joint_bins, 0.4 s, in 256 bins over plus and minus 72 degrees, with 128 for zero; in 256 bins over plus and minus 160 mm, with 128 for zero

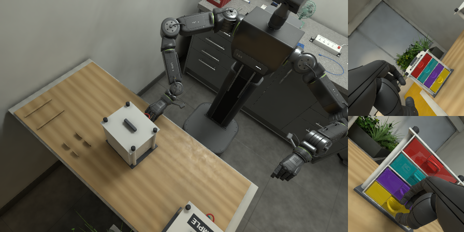R joints 83 42 -116 95 -1 -55 112, 648 -205 81, 50 -5 -87, 86 -8 50, 16, tips 13 25 105, 18 54 105, 3 54 106, -10 54 102, -23 56 91. L joints 36 72 -29 108 57 -38 14, 594 353 257, 52 -2 -86, -82 30 -50, 15, tips 14 -20 90, 14 -59 92, 6 -37 62, -8 -34 55, -18 -33 50. Torso joints 799. Base. Camera 1061 98 1010, -47 -22 -85, -61 78 14

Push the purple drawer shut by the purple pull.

128 126 127 124 128 130 129 53 128 128 128 128 128 128 128 128 128 128 128 128 128 128 128 128 128 128 128 128 128 128 47 128 128 128 128 128 128 128 128 128 128 128 128 128 128 128 130 128 128 128
